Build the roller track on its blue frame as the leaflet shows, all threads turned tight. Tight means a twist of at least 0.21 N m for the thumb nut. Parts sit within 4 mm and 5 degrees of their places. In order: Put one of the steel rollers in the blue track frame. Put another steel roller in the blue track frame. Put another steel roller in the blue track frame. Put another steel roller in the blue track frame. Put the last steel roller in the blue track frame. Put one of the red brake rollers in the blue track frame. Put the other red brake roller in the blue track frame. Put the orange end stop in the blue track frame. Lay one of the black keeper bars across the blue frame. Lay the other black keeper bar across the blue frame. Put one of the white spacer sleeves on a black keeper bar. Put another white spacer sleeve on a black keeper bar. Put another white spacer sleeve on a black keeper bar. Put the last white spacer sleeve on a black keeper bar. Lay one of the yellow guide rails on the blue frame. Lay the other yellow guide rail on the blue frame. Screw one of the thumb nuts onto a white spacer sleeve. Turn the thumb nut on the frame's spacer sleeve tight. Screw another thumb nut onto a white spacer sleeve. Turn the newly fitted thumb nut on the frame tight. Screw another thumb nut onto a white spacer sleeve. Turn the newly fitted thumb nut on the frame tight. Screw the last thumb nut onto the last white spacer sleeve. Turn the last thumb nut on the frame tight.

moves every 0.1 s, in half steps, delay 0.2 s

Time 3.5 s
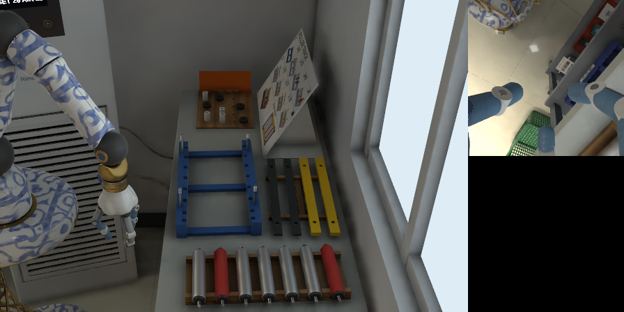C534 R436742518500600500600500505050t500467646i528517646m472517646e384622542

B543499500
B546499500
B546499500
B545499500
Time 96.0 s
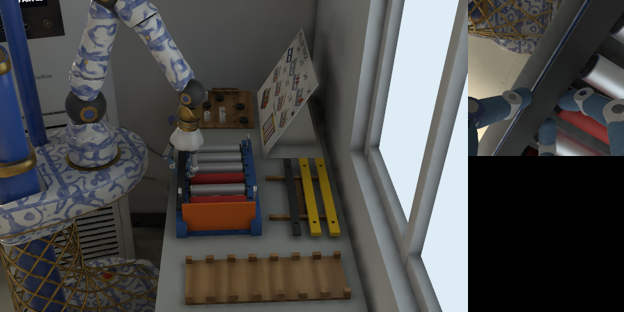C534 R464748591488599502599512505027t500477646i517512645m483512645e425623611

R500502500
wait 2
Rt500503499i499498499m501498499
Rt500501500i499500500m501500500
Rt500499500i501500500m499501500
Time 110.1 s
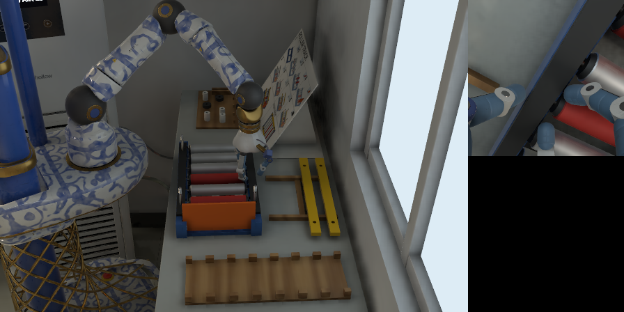C534 R511749593502600501400502495045t500469646i526515646m474515646e455652642

R500480500m499501500
R498464504500496500500
R481454527500476500500e462472515
R465454555500454500500
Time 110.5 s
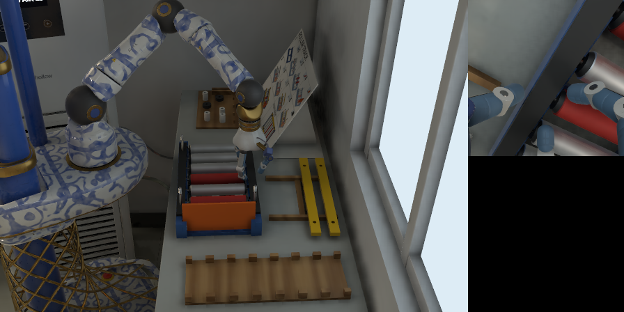C534 R511744593502600501400502493047t500468646i527516646m472516646e454650641

R453456575498436501500
R451462583498426501500
R458476596500430500500
R466488605500440500500
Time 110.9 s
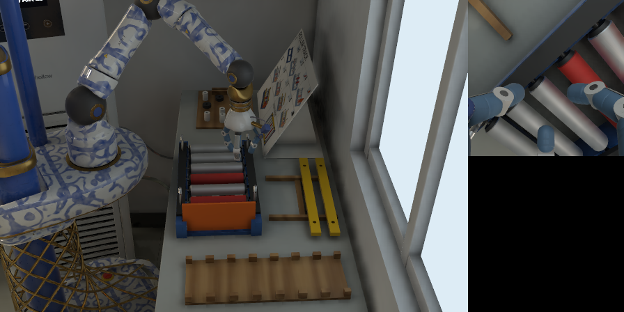C534 R501736609502600500414502448047t500468646i527516646m472516646e438640645

R476500603501444502500
R484508597499440503500
R490512596501430502500
R489512598500422500500
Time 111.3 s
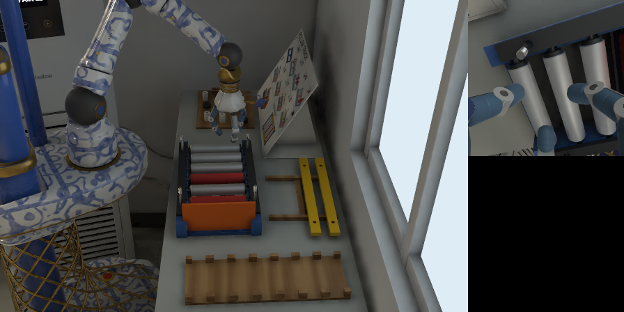C534 R497736628501600500439501421047t500468646i527516646m472516646e427635648

R489512605500420500500
R488514613500422500500
R488514615503424501500e492512526
R488514615503424501500
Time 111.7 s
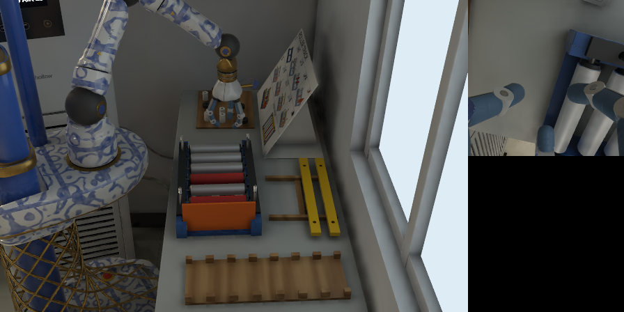C534 R494739653500600500499500400047t500468646i527516646m472516646e424636651

R488514615503422501500
R487516611500424500500
R490518596502432499500
R492520578502444499500
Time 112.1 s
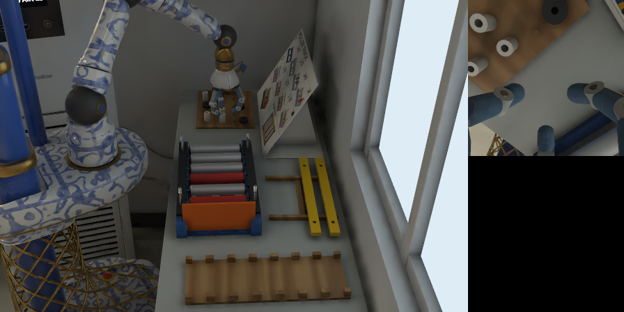C534 R492742677500600499552499414047t500468646i527516646m472516646e423640657

R496522549503468501500
R498524524
R500516507
R500506500500500500500
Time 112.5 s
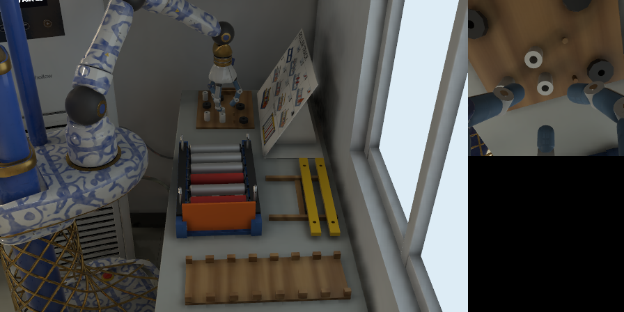C534 R491747686499600500568500426047t500468646i527516646m472516646e425644661

hold
hold
R501510497t500502500i499499500m502499500
R501522497502500499500t500504500i497498500m503498500
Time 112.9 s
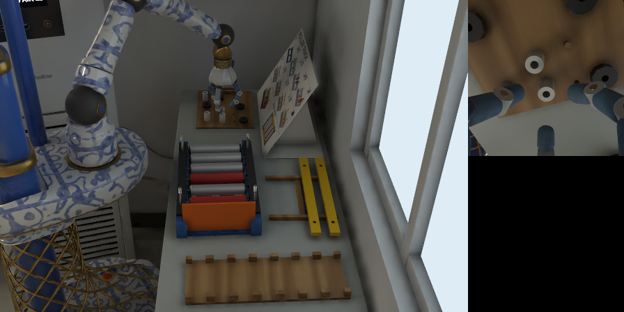C534 R491748686500600500568500427047t500468646i527516646m472516646e425644661

R499534498m503498500
R499538498t500504500i497498500m503498500
R499534498t500504500i497498500m503498500
R500524500t500504500i497498500m503498500
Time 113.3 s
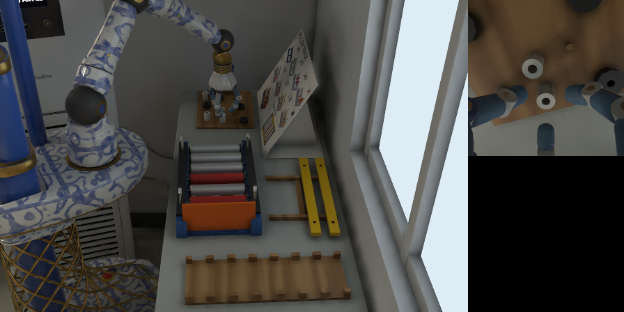C534 R491754686500600500568500427040t500473646i524514646m475514646e427646662

R500512500t500500501i499500500m501500500
Rt500506498i492496497m508496497
Rt500501500i499500500m501500500
Rt500505499i495497499m505497499
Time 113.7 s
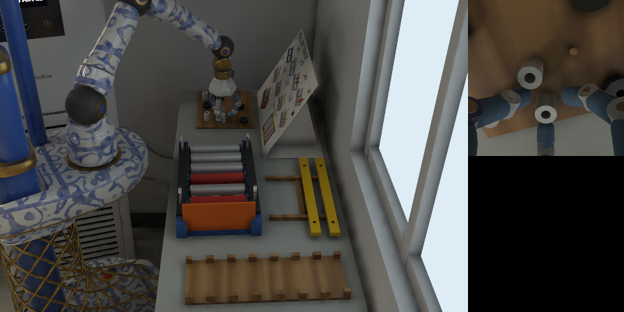C534 R491757686500600500568500427032t500476646i521512646m479512646e428648663

Rt500500501i502501502m498501502
Rt500503501i497498501m503498501
Rt500503501m506496501
Rt500504500m504498500
Rt500505500i496498500m504498500
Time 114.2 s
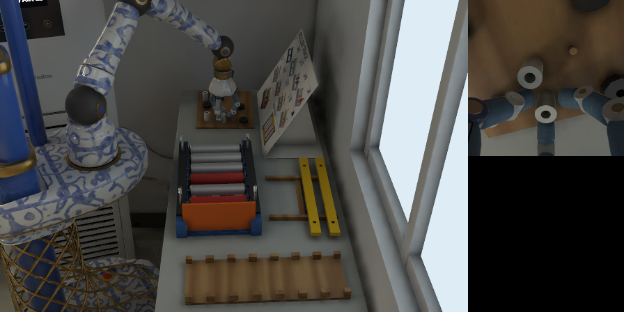C534 R491757686500600500568500427023t500481647i517510646m483510647e428648663

Ri496498500m503498500
Rt500501500i498499500m501500500
Rt500503498i497498498m504497498
R500498500t500505497i494496496m507496496
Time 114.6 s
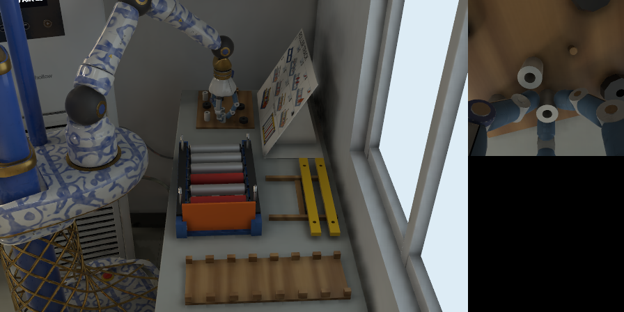C534 R491757686500600500568500427017t500484647i515509647m486508647e428648663

R501482497
R502466492500502500500t500505498i494496497m507496496
R508456458500506500500m507496497
R515456422500512500500i494497498
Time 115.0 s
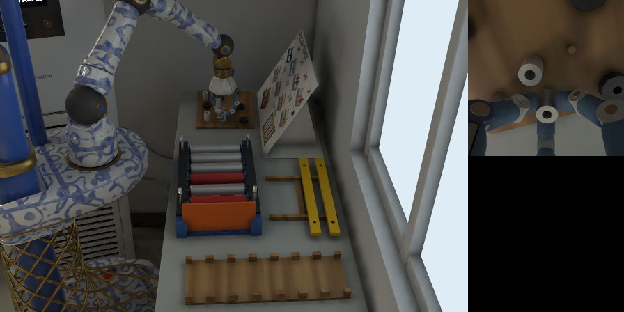C534 R491752684500600500567500426015t500485646i514508646m487508646e427646662

R519458400500516500500
R520462394500518500500
R522462393498518501500e503474461
R522462393498518501500
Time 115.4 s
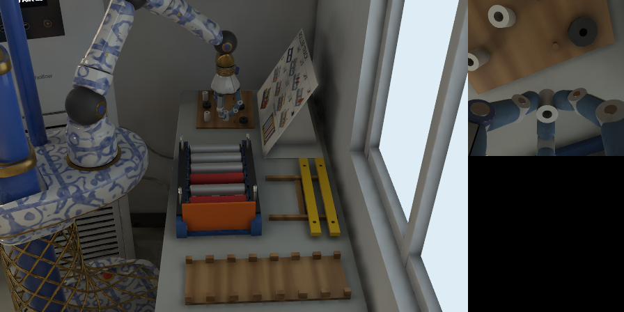C534 R495745666500600501560501420015t500485646i514508646m487508646e427638652

R521464396497516499500
R520464394497518499500
R520464394498518501500
R520464394500518500500
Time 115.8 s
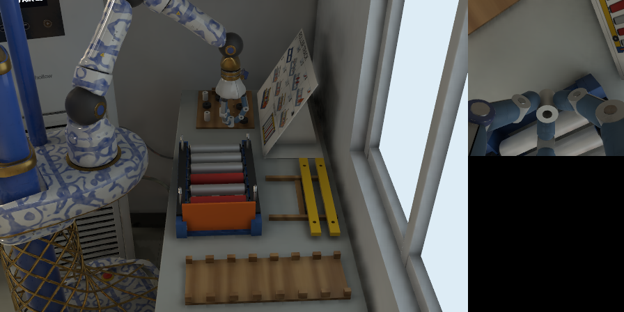C534 R499736641501600500547500412015t500485646i514508646m487508646e428633644

R522464393499516498500
R520464394497516499500
R522464393498518501500
R521466391498520501500
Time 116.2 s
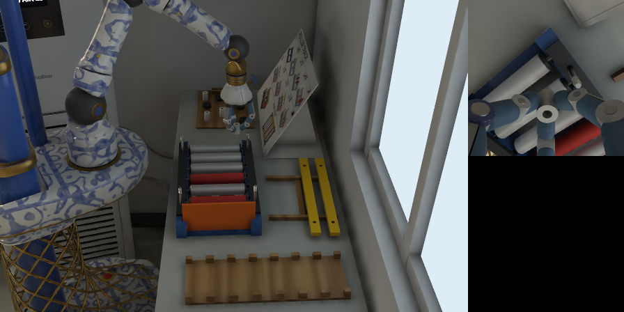C534 R503729619501600500536500407015t500485646i514508646m487508646e431630635

R521470391500520500500
R521474391499518498500e534510476
R522482389497516499500
R522488389498516501500
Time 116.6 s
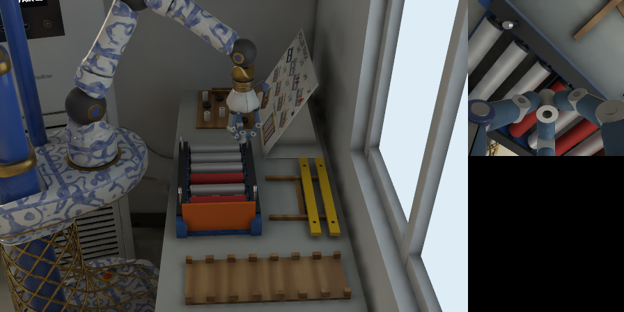C534 R508723596501600500523500403015t500485646i514508646m487508646e437631629

R522494389500516500500
R522500389499518498500
R519504397499518498500
R517506409499514498500
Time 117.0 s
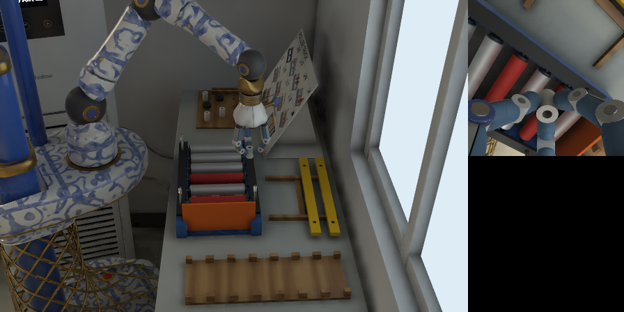C534 R512722573501600500511500401015t500485646i514508646m487508646e447636621

R513510435499508498500
R506512462499504498500
R503508485
hold
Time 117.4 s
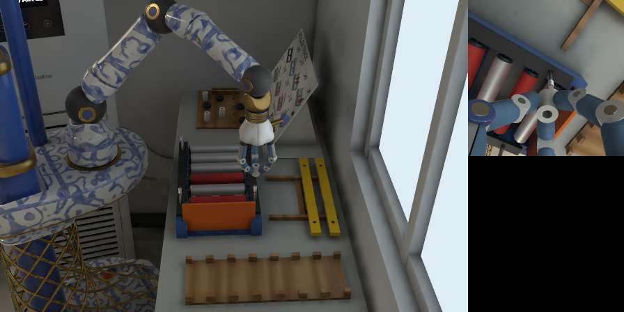C534 R514724561501600500505500400015t500485646i514508646m487508646e454640614

hold
hold
hold
hold
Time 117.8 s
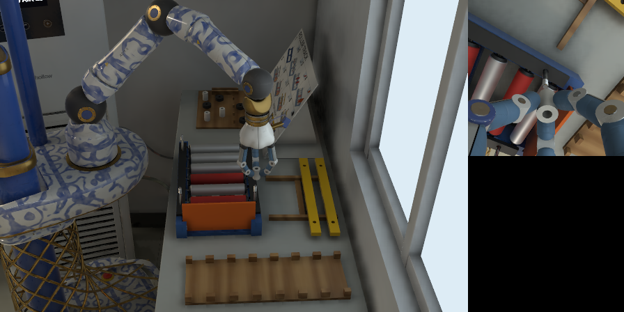C534 R514724561502600500505499400015t500485646i514508646m487508646e455641613

R498512501499502503500
R498524501498502504500
R501528502
R499522503498500501500
R498518501
